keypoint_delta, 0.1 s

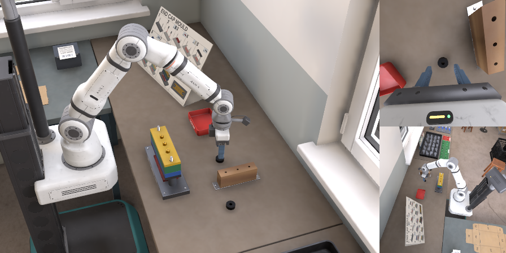R 109 1215 1296, -1 100 0, 4 0 -100, 56. Base. Camera 2015, 0 65 76, 100 0 0

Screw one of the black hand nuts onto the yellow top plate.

R500514500502500500499500500 B500500500
